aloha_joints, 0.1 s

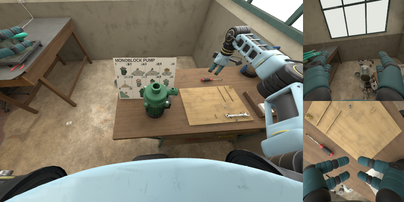R joints 83 44 -81 45 -98 91 48, 583 -438 227, -4 -3 -100, -68 74 1, 15, tips 19 -16 109, 19 16 109, -19 16 109, -19 -16 109. L joints -7 47 47 137 -128 60 -83, 477 425 527, 100 4 -7, 3 -99 -14, 112, tips 19 66 131, 19 -66 131, -19 -66 131, -19 66 131. Torso joints 769. Base. Camera 123 -5 675, 53 -4 -85, -8 -100 0
[-0.125, 0.823, 0.824, 2.392, -2.226, 1.044, -1.455, 1.00, 0.019, 0.066, 0.131, 0.019, -0.066, 0.131, -0.019, -0.066, 0.131, -0.019, 0.066, 0.131, 1.446, 0.776, -1.410, 0.792, -1.710, 1.594, 0.837, 0.13, 0.019, -0.016, 0.109, 0.019, 0.016, 0.109, -0.019, 0.016, 0.109, -0.019, -0.016, 0.109, 0.769, 0.000, 0.000, 0.000]

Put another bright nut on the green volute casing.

[-0.125, 0.823, 0.823, 2.392, -2.227, 1.044, -1.454, 1.00, 0.019, 0.066, 0.131, 0.019, -0.066, 0.131, -0.019, -0.066, 0.131, -0.019, 0.066, 0.131, 1.335, 0.963, -1.406, 0.943, -1.682, 1.490, 0.716, 0.13, 0.019, -0.016, 0.109, 0.019, 0.016, 0.109, -0.019, 0.016, 0.109, -0.019, -0.015, 0.108, 0.769, 0.000, 0.000, 0.000]
